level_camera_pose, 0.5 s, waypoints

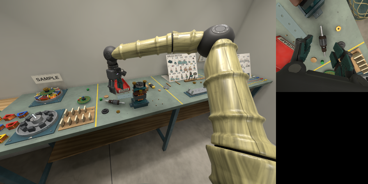R -152 336 560, 0 100 0, -58 0 -81, 62. Base. Head -15 33. Camera 479, 0 54 84, 100 0 0
R462584390500600500442500419062 B500500500 E500500

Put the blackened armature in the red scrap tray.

R457606391500600500481500402062 E499500
